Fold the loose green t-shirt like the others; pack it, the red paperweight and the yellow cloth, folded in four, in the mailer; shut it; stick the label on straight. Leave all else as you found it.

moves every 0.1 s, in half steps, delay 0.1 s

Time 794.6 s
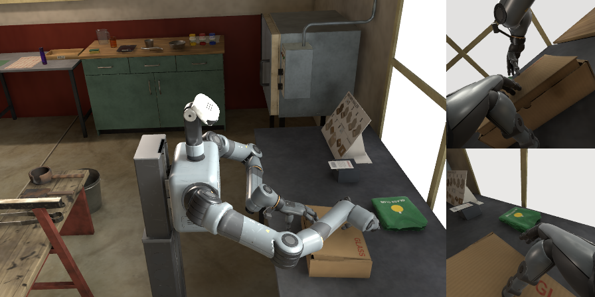C529 R621773578476582553594507532096t517487622i529604624m506607625r482607621e536723491 L567777582532595498406532507096t517513622i529394623m506393625r482393621e519743675

L498510499
L498508499
L500508500
L500510500
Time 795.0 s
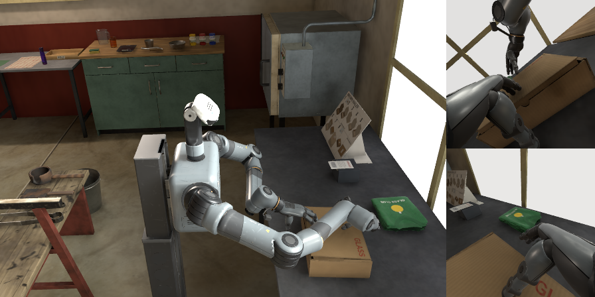C529 R621773578476582553594507532096t517487622i529604624m506607625r482607621e536723491 L567779582532595498405532507096t517513622i529394623m506393624r482393621e519744675

L499510502m500503501
L499508502
L500508500
hold
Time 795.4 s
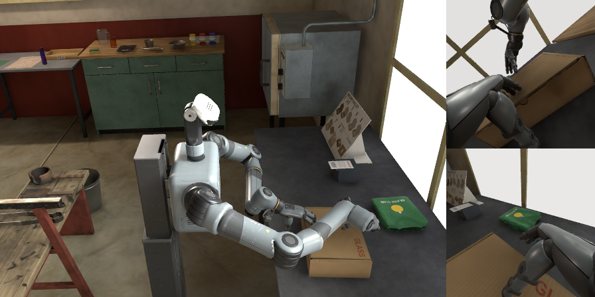C529 R621773578476582553594507532096t517487622i529604624m506607625r482607621e536723491 L567781582532595498405532507096t517513622i529394623m506393624r482393621e518744675

L500502500
hold
Lm500503501
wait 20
Lm500502500
hold
hold
hold
L500502500
hold
L500504500
hold
L500504500
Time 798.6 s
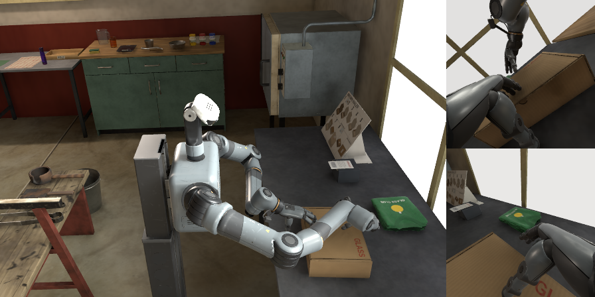C529 R621773578476582553594507532096t517487622i529604624m506607625r482607621e536723491 L567781582532595498406532507096t517513622i529394623m506393624r482393621e518745675

L500504500
L500506500
Lm500503501
L500504500
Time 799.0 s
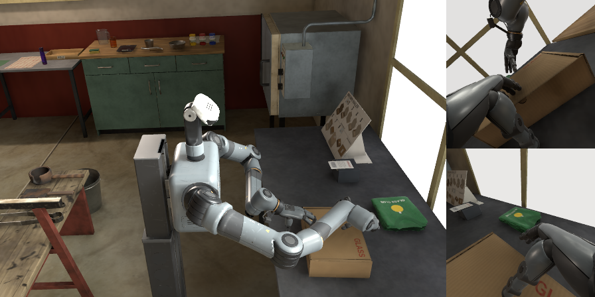C529 R621773578476582553594507532096t517487622i529604624m506607625r482607621e536723491 L567782582532595498405532507096t517513622i529394623m506393624r482393621e518745675

Le504494500
hold
R500500500
hold
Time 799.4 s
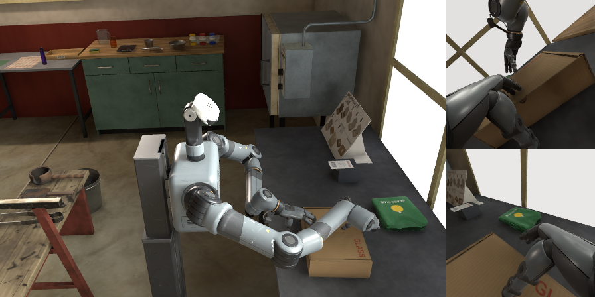C529 R621773578476582553594507532096t517487622i529604624m506607625r482607621e536723491 L567782582532595498406532507096t517513622i529394623m506393625r482393621e518744675

hold
hold
hold
hold
hold
hold
Lm500502501
hold
hold
hold
hold
hold
Lm500502500
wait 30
Le488516497
Le464544493
Le445564486
L499502497m500501501e438568481
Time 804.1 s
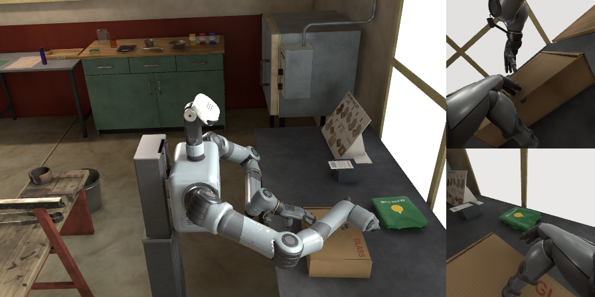C529 R621773578476582553594507532096t517487622i529604624m506607625r482607621e536723491 L567782582532595498405532507096t517513622i529394623m506393624r482393621e512752674

Le437566474
L501500498m500502501e432562470
Le429560464
Le429556458
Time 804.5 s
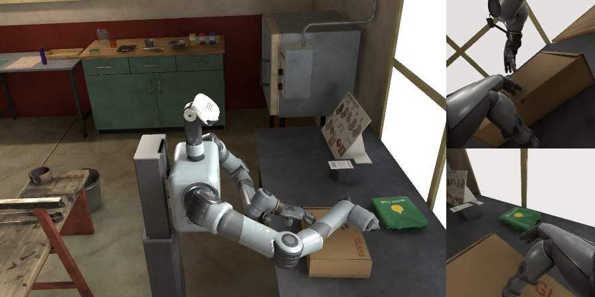C529 R621773578476582553594507532096t517487622i529604624m506607625r482607621e536723491 L566782582531595498405531507096t517513622i529394623m506393625r482393621e498765667

Le427552452
L502500501e426546445
Lm500502500e424540440
L501492503t500489502i499510502m500505500r500504500e438528446
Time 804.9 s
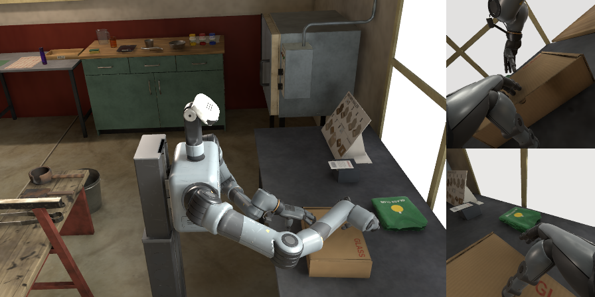C529 R621773578476582553594507532096t517487622i529604624m506607625r482607621e536723491 L567782582531595498405531507096t517513622i529394623m506393625r482393621e487773659

L499474508t500483502i499515502m500509500r501510500e471514467
L501456522499498497500t500483501i499515501m500511499r501511499e495502496
L509450550500498496500t500487500i499512500m500511499r501510499
L518454574501498494500t500488500i499511500m500511500r501511500
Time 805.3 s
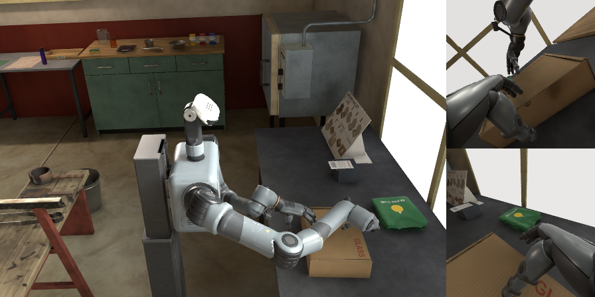C529 R621773577476581553594507532096t517487622i529604624m506607624r482607621e536723491 L566777584531595498405532506076t517498624i528408625m506402625r483403621e479776652

L524466589500498491500t500486500i499511500m500512500r501513500
L528474594499500488500t500492500i499511500m500512500r501512500
L530478594499500488500t500496500i500505500m500512500r501512500
L529482596500498489500t500498500i499505500m500510500r501507500
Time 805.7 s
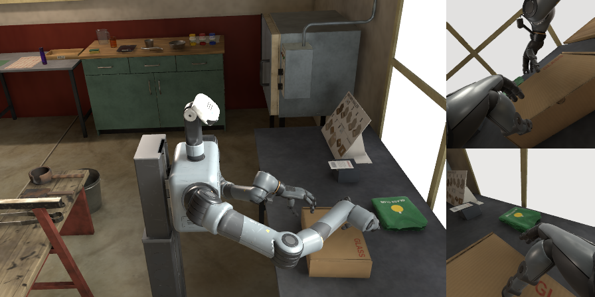C529 R621773578476581553594507532096t517487622i529604624m506607625r482607621e536723491 L572769602537593498407537506047t517483624i526422625m506417624r484418621e475773663

L529484596500498489500i500504500m500505500r500505500e467470555
L528488595500498489500t500497500m500503500r500504500e465468550
L528492595499498488500t499500500m500501500e462470542
L527496597499496488500t500492499i500505499m500503500e460472535
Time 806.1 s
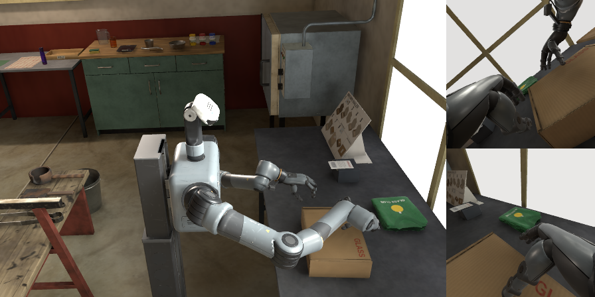C529 R621773578476581553594507532096t517487622i529604624m506607625r482607621e536723491 L578766622544590498411544505038t517481624i526428625m506426625r485426621e468767674

L527500597501496487500t500498500i500500499m500501500
L527502597501498487500i500499500
L527504597499498487500
L527504597499498487500
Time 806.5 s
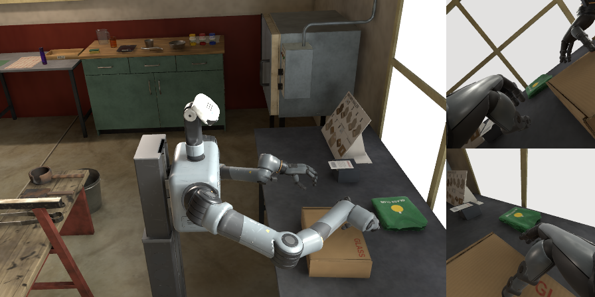C529 R621773578476581553594507532096t517487622i529604624m506607625r482607621e536723491 L584765643552585498415552503033t517478623i526429624m506428625r485428621e460761681

L527506597499498488500
L526506599499498488500
L527508597501498487500
L529510596501496487500
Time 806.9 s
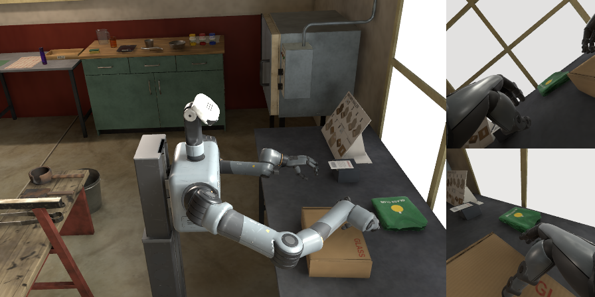C529 R621773578476582553594507532096t517487622i529604624m506607624r482607621e536723491 L591766667561580498420561502034t517478624i526428625m506428625r485428621e456756686

L532510595499496487500
L536514592499498488500
L541520590
L547524587500500496500
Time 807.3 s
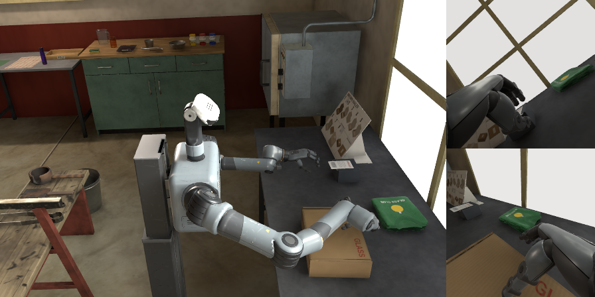C529 R621773578476582553594507532096t517487622i529604624m506607625r482607621e536723491 L597768685567574499426567500034t517478624i526428625m506428625r485428621e459754688

L550530584501498494500
L547528576
L538524558
L524514539501500498500
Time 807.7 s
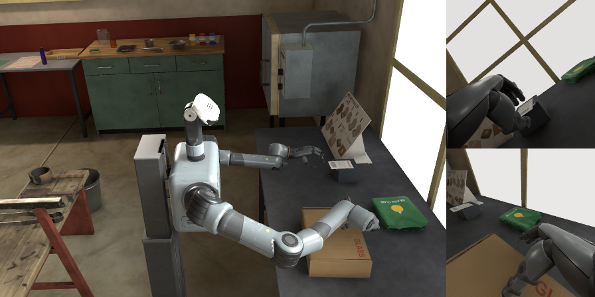C529 R621773578476582553594507532096t517487622i529604624m506607625r482607621e536723491 L607774703569572499428569500034t517479624i526428625m506428625r485428621e470750692

L510506517
hold
hold
hold
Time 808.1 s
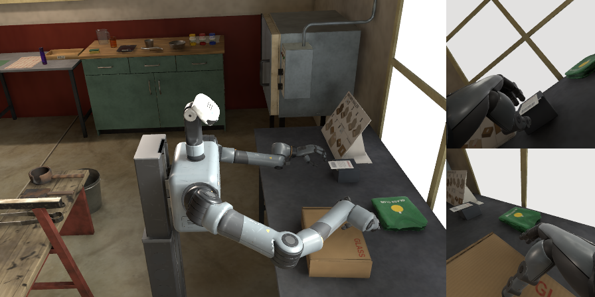C529 R621773578476582553594507532096t517487622i529604624m506607625r482607621e536723491 L610776709570571499429570500034t517479624i526428625m506428625r485428621e474748693

L500502500
L504502502
L510506502
L520510504501500498500
